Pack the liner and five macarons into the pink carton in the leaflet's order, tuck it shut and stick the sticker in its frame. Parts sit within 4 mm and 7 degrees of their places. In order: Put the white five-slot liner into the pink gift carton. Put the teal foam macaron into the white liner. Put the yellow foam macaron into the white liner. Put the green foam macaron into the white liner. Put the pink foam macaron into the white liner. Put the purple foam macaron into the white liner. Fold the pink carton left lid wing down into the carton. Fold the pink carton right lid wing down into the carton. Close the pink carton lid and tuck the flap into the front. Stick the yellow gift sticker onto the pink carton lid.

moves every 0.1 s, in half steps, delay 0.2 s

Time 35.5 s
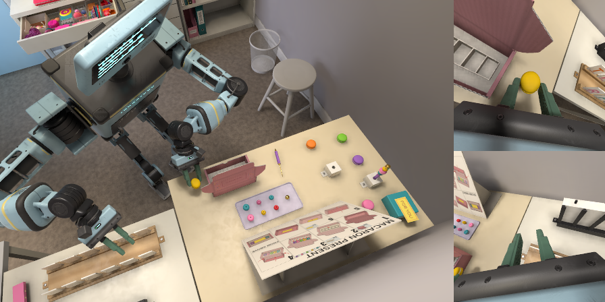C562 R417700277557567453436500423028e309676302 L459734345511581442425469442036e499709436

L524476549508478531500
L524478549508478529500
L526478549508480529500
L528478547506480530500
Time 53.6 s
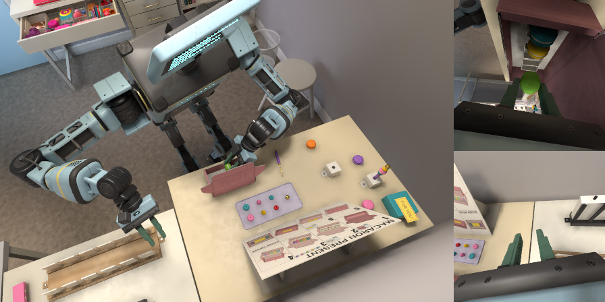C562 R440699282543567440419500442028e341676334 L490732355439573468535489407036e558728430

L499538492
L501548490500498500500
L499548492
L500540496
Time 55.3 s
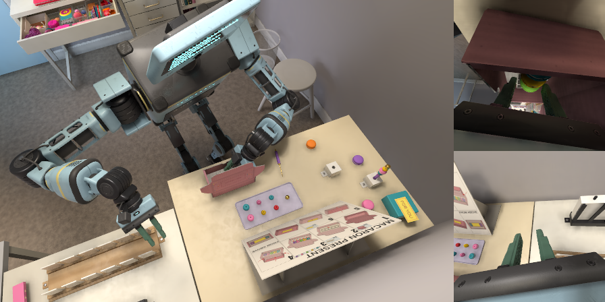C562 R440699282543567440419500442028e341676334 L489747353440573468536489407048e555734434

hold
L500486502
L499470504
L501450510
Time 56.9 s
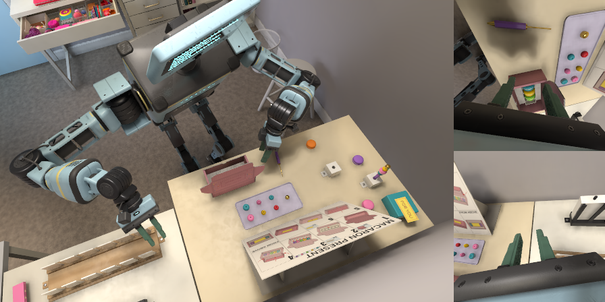C562 R440700282543567440419500442028e341676334 L530729366478594473499473404053e574710442

L605506467496516464500
L604506463496516464500
L604508457496518464500
L603510453496518464500e505476493
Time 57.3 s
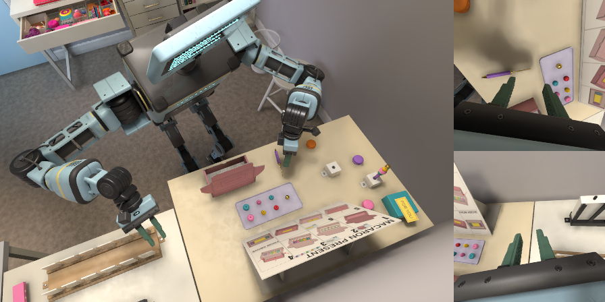C562 R440699282543567440419500442028e341676334 L550730361497596473482472405053e576706443

L601510451494516465500
L600510447493516463500
L600512443493516463500
L600512441494516465500
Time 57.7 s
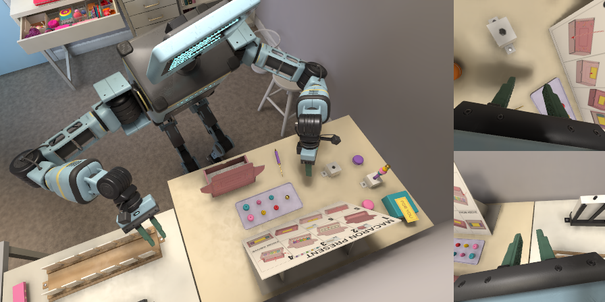C562 R440699282543567440419500442028e341676334 L575733350522592468461478410053e577701440

L598512442494516465500
L596512442493518463500
L594514442494518465500
L592514444494516465500
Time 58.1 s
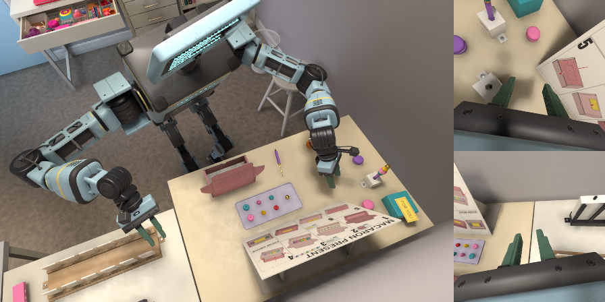C562 R440699282543567440419500442028e341676334 L597735338541583461446488417053e575699435

L584514449492514467500
L562510460493512475500
L539506475496508484500
L516502486497504492500
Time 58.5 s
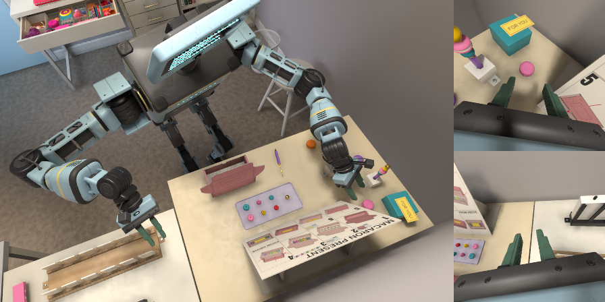C562 R440700282543567440419500442028e341676334 L615738328554571454436499423053e572700429

hold
hold
hold
L504510498
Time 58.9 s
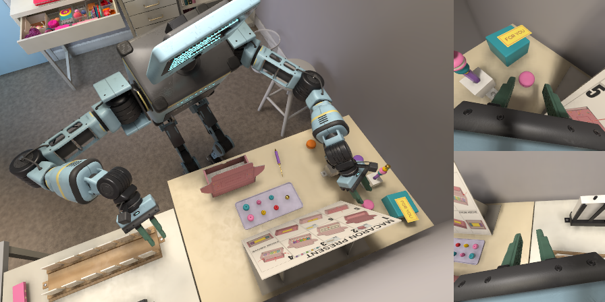C562 R440699282543567440419500442028e341676334 L617738327555568452434500425053e572700428

L507520495
L513534490
L519542488
L519546488
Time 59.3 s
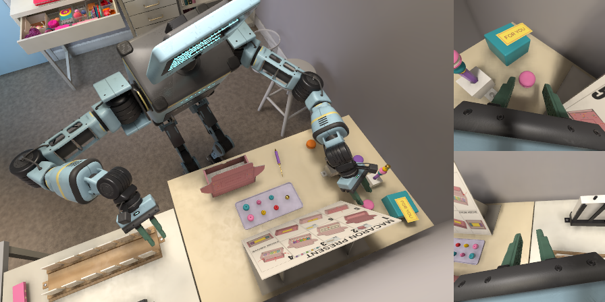C562 R440699282543567440419500442028e341676334 L619742326555568452434500425053e570702427

L514542486500500500494
L511530491
L507516495
L504506498
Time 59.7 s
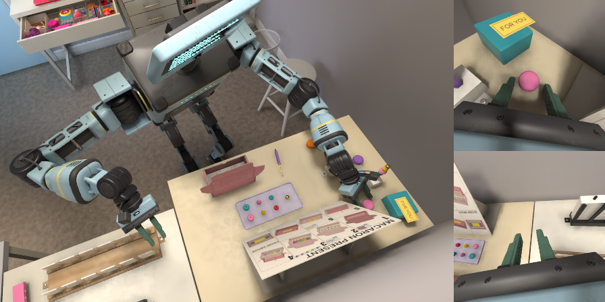C562 R440700282543567440419500442028e341676334 L622751323555568452434500424047e567704422

hold
hold
L500500500500500500489
L500500500
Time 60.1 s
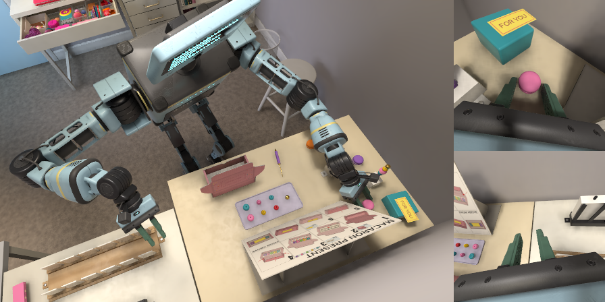C562 R440699282543567440419500442028e341676334 L623752323555568452434500424047e565704420

hold
hold
hold
L500500500500500500497
L500500500500500500496
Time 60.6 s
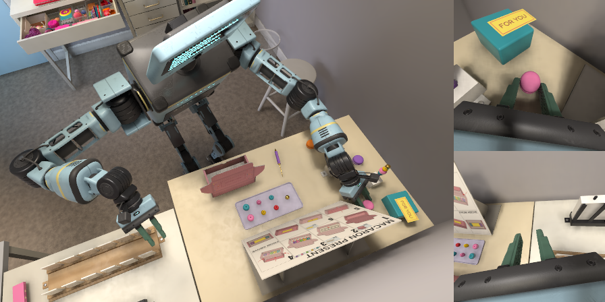C562 R440699282543567440419500442028e341676334 L623752323555568452434500424037e565704420

L500500500500500500510
hold
L500500500500500500492
hold
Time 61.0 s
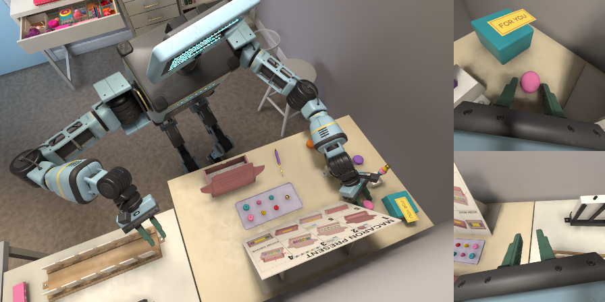C562 R440700282543567440419500442028e341676334 L623752323555568452434500424046e565704420

hold
hold
hold
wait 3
L500492500500500500497
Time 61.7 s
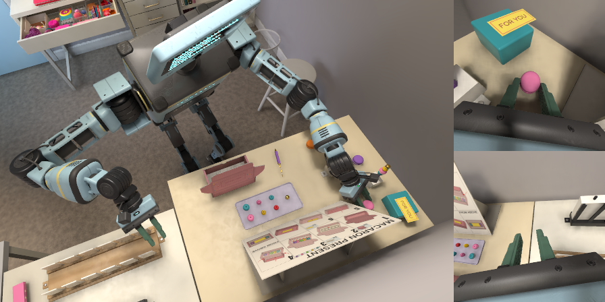C562 R440699282543567440419500442028e341676334 L623752323555568452434500424036e565704420

L496480502500500502496
L481466512501496508490
L461462523502492514500
L436464536503488522504
L419472546504486530500
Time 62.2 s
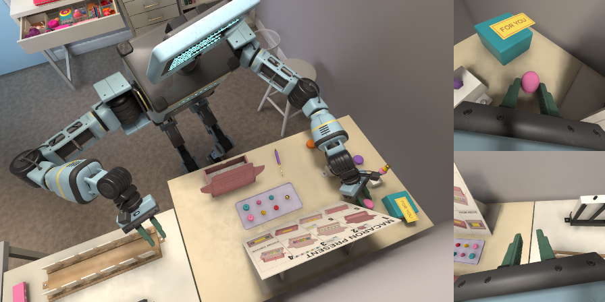C562 R440700282543567440419500442028e341676334 L620747325554570454436498423030e569702424

L410476551504484534500
L406476554504484536500
L402476554504484536500
L402478554506482535500
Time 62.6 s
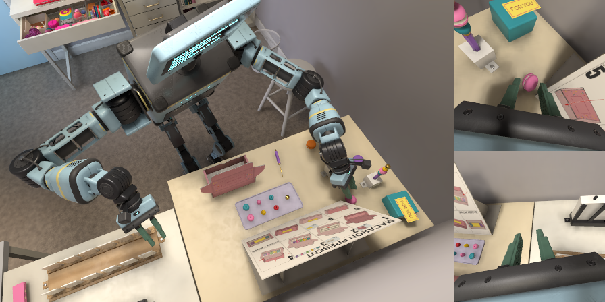C562 R440700282543567440419500442028e341676334 L602740334542581460446487417036e574702433

L400480555506482535500
L400480553504484534500
L397480551504484534500e506504515
L397480549506484535500e503504512
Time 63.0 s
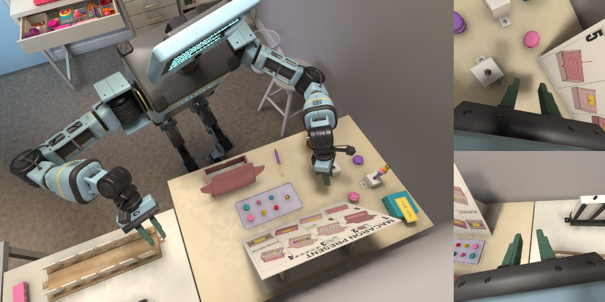C562 R440700282543567440419500442028e341676334 L581735345525591466462477410036e575704438

L395480545504484536500
L392484542504484536500
L392486538505484538500
L391486534505484538500
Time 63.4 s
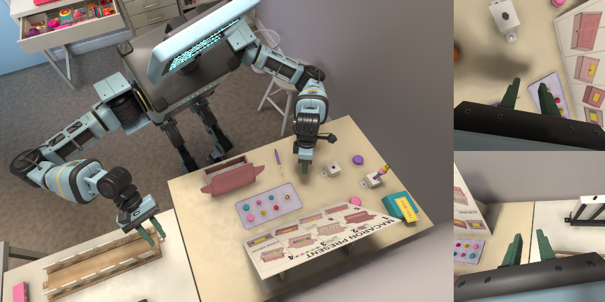C562 R440699282543567440419500442028e341676334 L559730355505595470479472406036e575706440

L389488528504484536500
L388490522504486536500
L387494516506486535500
L388496510504484536500
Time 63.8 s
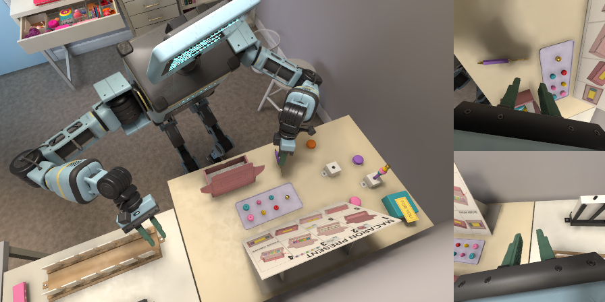C562 R440699282543567440419500442028e341676334 L539728361487595472496471404036e574710439

L389498502504486536500
L393504495504486536500
L393508483504486536500
L394512475504486536500
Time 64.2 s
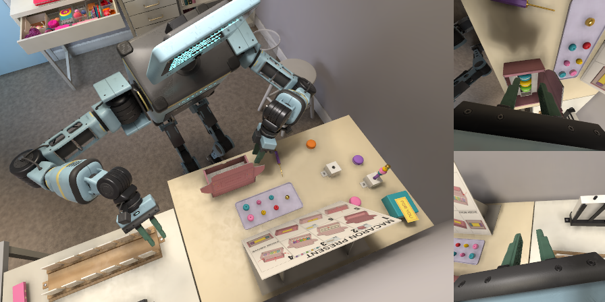C562 R440699282543567440419500442028e341676334 L512727363463589472516476404036e565720433

L401518466504486534500
L413522462504488530500
L438518469503492522500
L461512479500494514500
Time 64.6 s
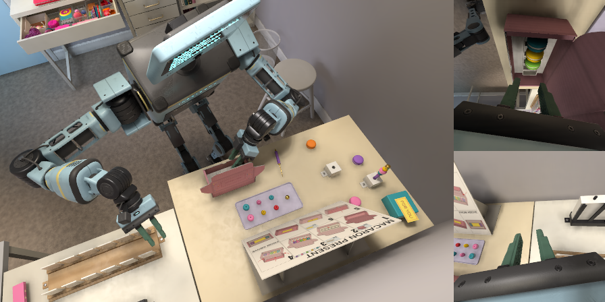C562 R440700282543567440419500442028e341676334 L490730356445578470531485406036e554729427

L482506488
L496502497
L500498500500500500500
hold
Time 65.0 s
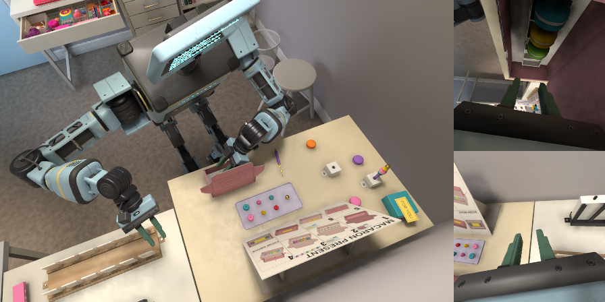C562 R440699282543567440419500442028e341676334 L482732352440573468535488407036e550732426

L502500502
L511498509498504496500
L525496519495508493517
L544492533492514485500
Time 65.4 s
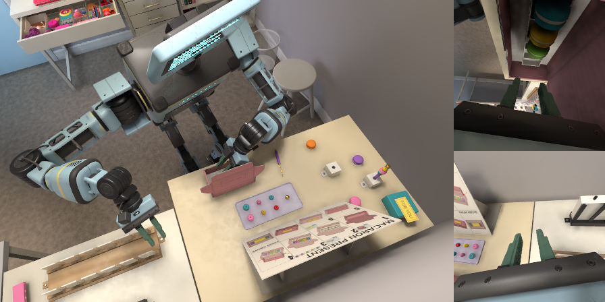C562 R440699282543567440419500442028e341676334 L483732352439573468535488407036e551732426

L564490544489520479500
L578490545487522475500
L583492538487522473500
L586494528486522471500
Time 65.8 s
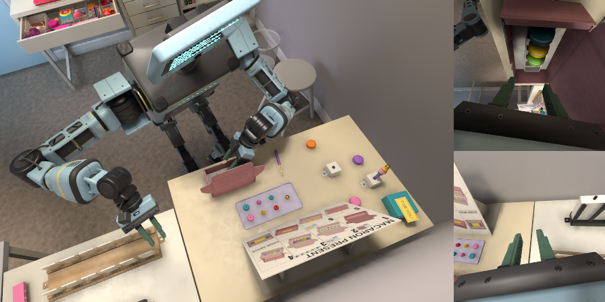C562 R440700282543567440419500442028e341676334 L494730360445578469522478405053e560727433

L589496519486524471500
L592498513486524471500
L592498507486522471500
L588500497487522473500
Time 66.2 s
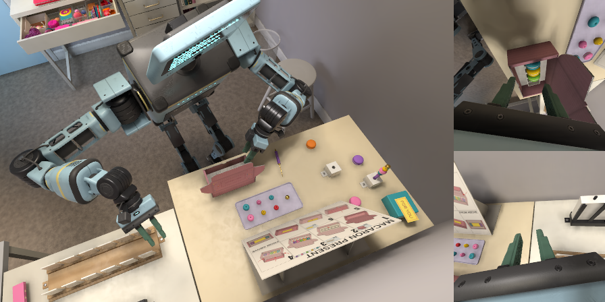C562 R440700282543567440419500442028e341676334 L513729366457585469500466406053e569720442

L590502491486522471500
L589504487486522471500
L589504483486522471500
L586504477484522472500
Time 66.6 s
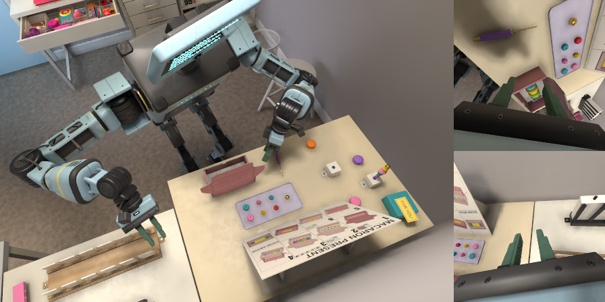C562 R440700282543567440419500442028e341676334 L532729366470589466476459412053e574715448

L585506473484522472500
L585506469486520471500
L582506466486520469500
L580506464484522470500
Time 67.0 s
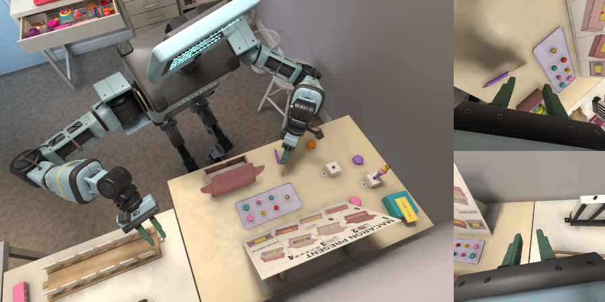C562 R440699282543567440419500442028e341676334 L551730361483590461454458422053e576711451

L580508464484522472500
L580510462486520471500
L577510458486520469500
L573510459484522470500
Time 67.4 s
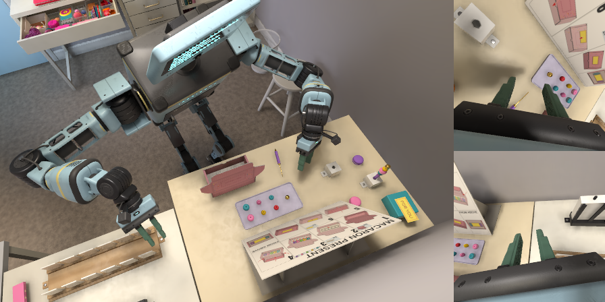C562 R440699282543567440419500442028e341676334 L569732354495588453434462435053e577709451

L573510459484522470500
L573512459486520469500
L573512459486520471500
L572512459486522471500
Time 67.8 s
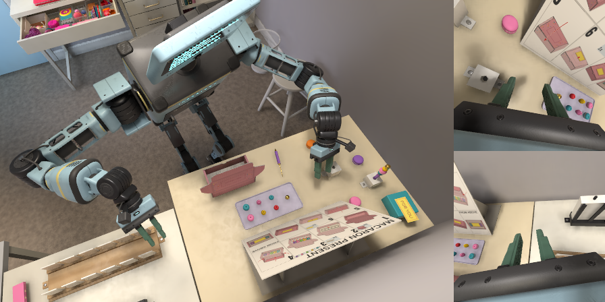C562 R440699282543567440419500442028e341676334 L583734346505583445419472449053e577709450

L570510461484522470500
L566512464484520472500
L560512466487518473500
L545508474491514479500
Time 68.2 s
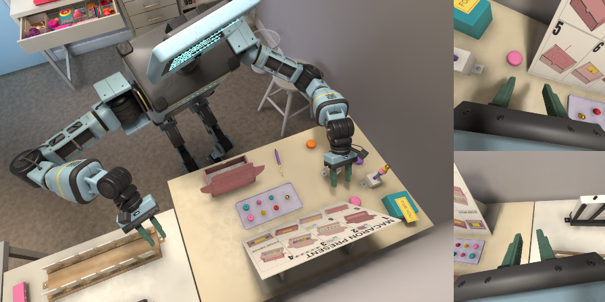C562 R440700282543567440419500442028e341676334 L599737338514576436407487465053e576709447

L528506484494508487500
L513504492
hold
hold
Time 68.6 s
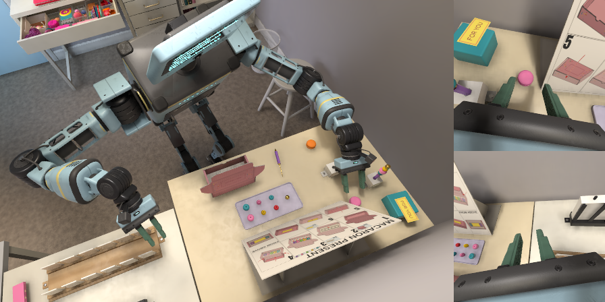C562 R440699282543567440419500442028e341676334 L610739333518569429403500476053e575710443

hold
L501508496
L503518492
L506532485
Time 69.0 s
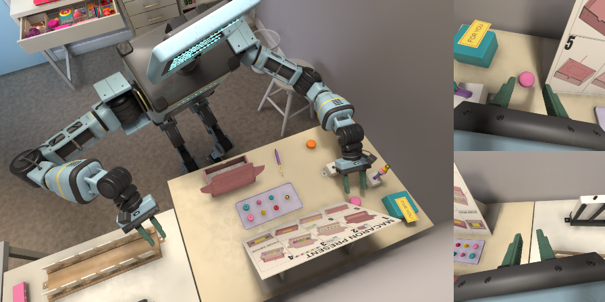C562 R440699282543567440419500442028e341676334 L610739332518568429403500475053e575710443

L508542483
L508546481
L508542481500500500494
L504530485
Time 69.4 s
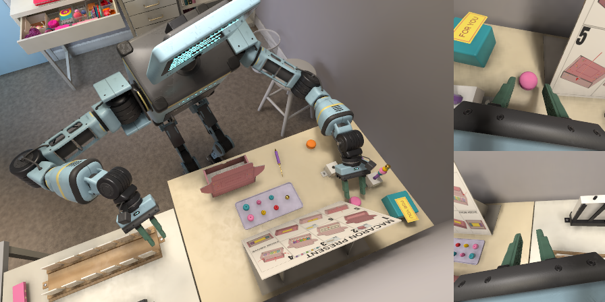C562 R440700282543567440419500442028e341676334 L612748329518568429403500475053e572712438

L501516492
L502508498
hold
hold
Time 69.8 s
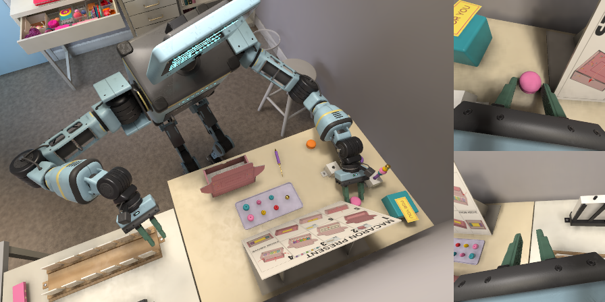C562 R440699282543567440419500442028e341676334 L613752327518569429403500475047e570713435

L498498498498502500489
hold
L500500500500500500500
hold
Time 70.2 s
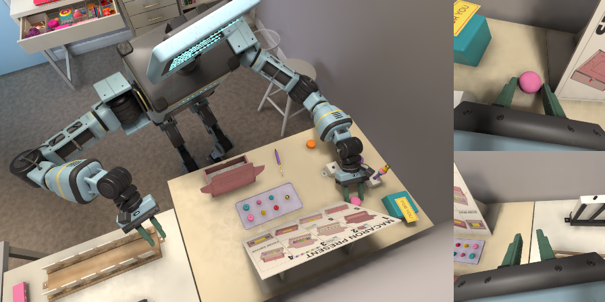C562 R440699282543567440419500442028e341676334 L612752327517568429403500476040e570713435

hold
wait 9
L500490500
L496480502500498502500
L483466512503494506500
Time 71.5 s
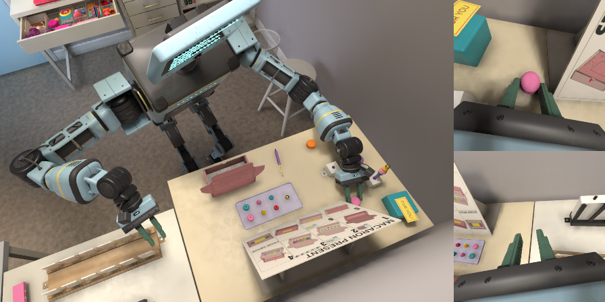C562 R440700282543567440419500442028e341676334 L612752327518568429403500476036e570713435

L466460522507490511500
L448462533510486519500
L431470543513482525500
L423476548514480529500e516490532
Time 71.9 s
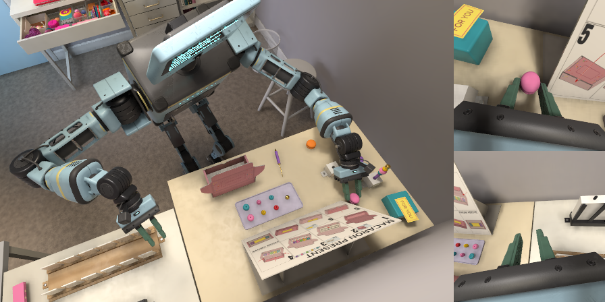C562 R440699282543567440419500442028e341676334 L607745330517571432405495471036e573711440

L421476548514480529500
L421478546516480528500
L419480546516478530500
L417480545516478530500
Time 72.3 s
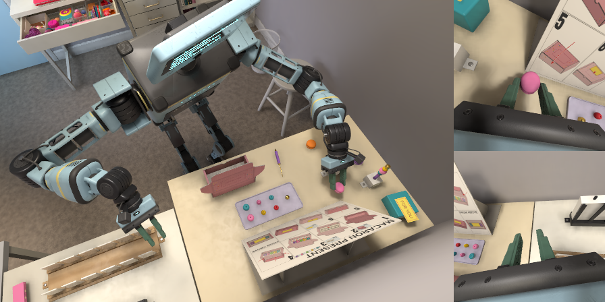C562 R440699282543567440419500442028e341676334 L591739339511580441413480456036e576710447

L417480545516480528500
L419480542516480528500
L418482540516478528500
L416484539516478530500
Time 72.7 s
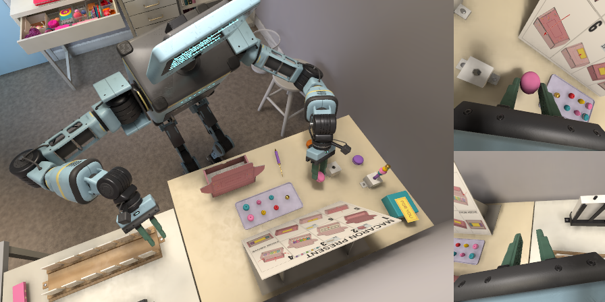C562 R440700282543567440419500442028e341676334 L573734349502587451427468440036e576710448

L414486537514478531500
L413486533514478529500
L415486531516478528500
L415488527516480528500
